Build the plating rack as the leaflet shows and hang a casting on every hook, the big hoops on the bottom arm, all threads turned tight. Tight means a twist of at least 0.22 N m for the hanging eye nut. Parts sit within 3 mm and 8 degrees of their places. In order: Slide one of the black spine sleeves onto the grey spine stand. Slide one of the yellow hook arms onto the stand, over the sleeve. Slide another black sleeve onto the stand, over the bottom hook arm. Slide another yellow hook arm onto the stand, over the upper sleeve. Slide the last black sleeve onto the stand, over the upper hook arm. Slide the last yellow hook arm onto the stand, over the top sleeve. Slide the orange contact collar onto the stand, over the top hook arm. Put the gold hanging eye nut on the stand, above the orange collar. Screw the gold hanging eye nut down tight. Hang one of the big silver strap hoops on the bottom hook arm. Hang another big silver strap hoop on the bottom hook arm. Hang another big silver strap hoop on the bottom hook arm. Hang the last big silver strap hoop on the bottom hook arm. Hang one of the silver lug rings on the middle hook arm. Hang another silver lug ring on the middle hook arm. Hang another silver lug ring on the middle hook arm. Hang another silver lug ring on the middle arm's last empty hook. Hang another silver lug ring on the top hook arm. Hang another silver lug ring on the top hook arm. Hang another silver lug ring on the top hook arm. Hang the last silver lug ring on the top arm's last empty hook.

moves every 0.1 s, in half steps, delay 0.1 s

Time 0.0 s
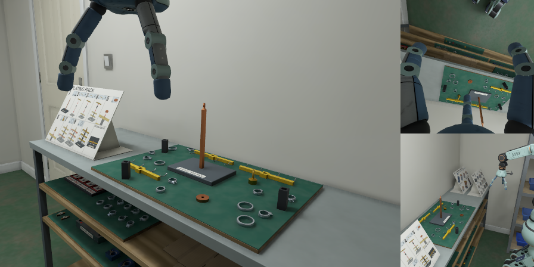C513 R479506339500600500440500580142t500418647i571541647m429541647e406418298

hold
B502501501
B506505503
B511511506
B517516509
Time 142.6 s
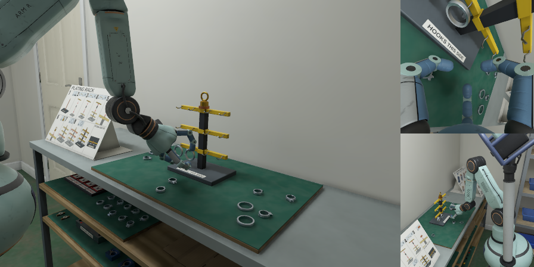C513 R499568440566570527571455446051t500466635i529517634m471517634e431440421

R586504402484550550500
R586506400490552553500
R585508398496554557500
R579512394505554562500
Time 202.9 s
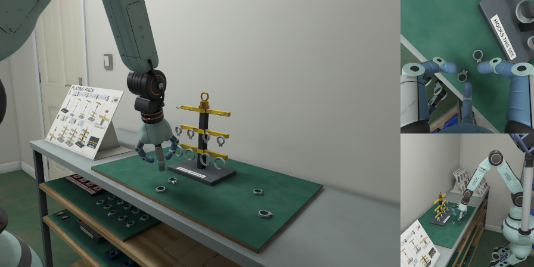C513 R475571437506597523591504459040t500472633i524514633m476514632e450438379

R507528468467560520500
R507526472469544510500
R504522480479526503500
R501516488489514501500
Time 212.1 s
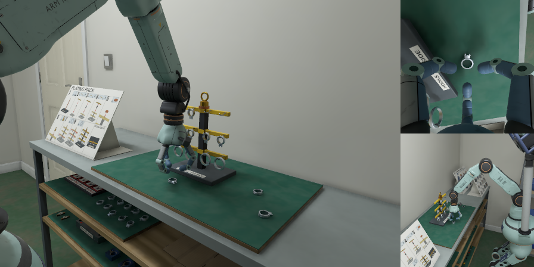C513 R483578447500600500400500500040t500472632i524514632m476514632e456452393

hold
R500516500500502500500
R500532500
R501540502501502502500
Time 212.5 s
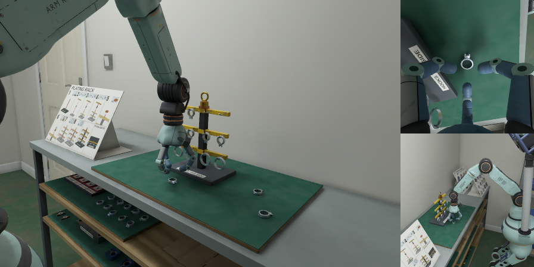C513 R483579447500600500400500500040t500472632i524514632m476514632e457453393

R501538502
R500528500
R500518500
R500508500
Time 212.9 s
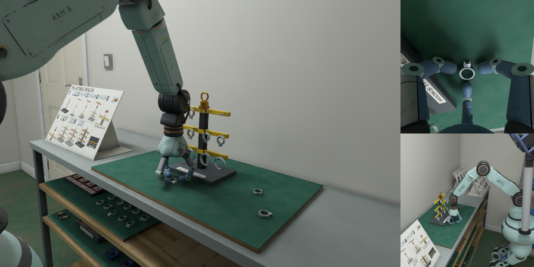C513 R483587447500600500400500501040t500472632i524514632m476514632e459458397

hold
hold
Rt500512500i490494500m510494500
hold
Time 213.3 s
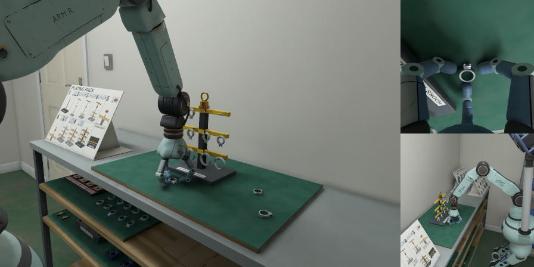C513 R483588447500600500400500501039t500472632i524514632m476514632e459458397

Rt500504500i496498500m505497500
Rt500503497i494496495m506496495
Rt500509493i486492489m514492489
Rt500514490i481489484m519490484
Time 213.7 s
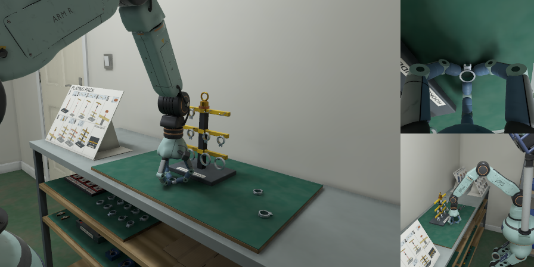C513 R483588447500600500400500501024t500480632i518510631m482510631e459458397

R500492500t500513492i482490486m518491487
R500478500
R502458499505506497500t500512492m517490487
R504438498516514492500
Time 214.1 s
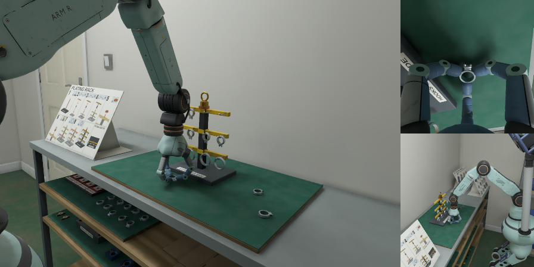C513 R483585447500600500400500502023t500481631i517510631m483510631e458457396

R505424496534528488500
R508418494552542484500
R514414493565552483500
R518408496573554486500
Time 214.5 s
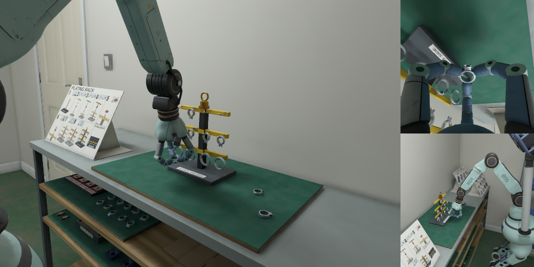C513 R486565447517592535406505534023t500481631i517510631m483510631e451437379

R522410501575552487500
R530412503580552487500
R535418508585548489500
R538426515586544490500
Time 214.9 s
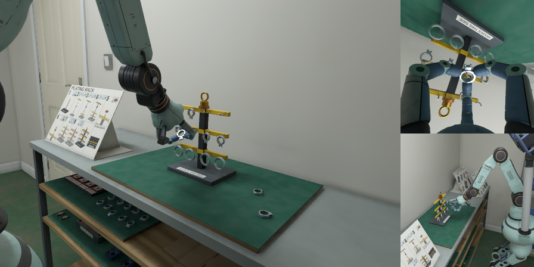C513 R491547448541562566423486562023t500481631i517510631m483509631e447431370

R538444520581536493500
R537460522571526491500
R532476520553518491500
R526486519534510493500
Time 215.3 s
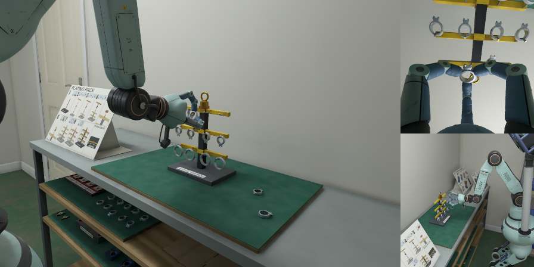C513 R500533452562516577437452561023t500481631i517510631m483509631e452440382

R516494515517504494500
R508500507507502497500
hold
hold
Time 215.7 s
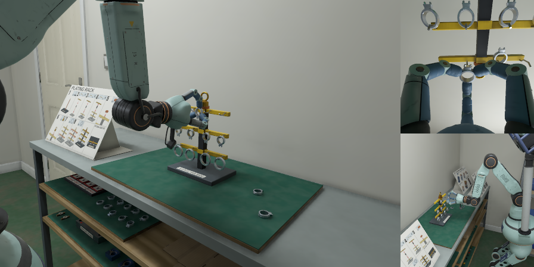C513 R503532454564508576437449558023t500481631i517510631m483509631e453443385

hold
hold
R510502511496502502500
R518504520494504501500
R520504524
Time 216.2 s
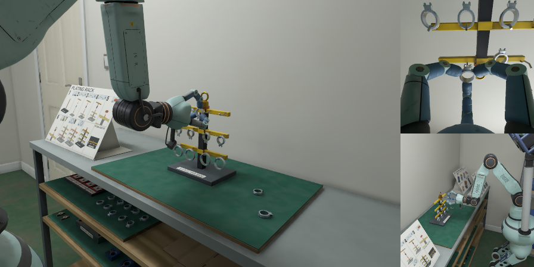C513 R504532455565509576437449559023t500481631i517510631m483510631e454443385

R517506523498500501500
R516508519
R515508517
R510510511
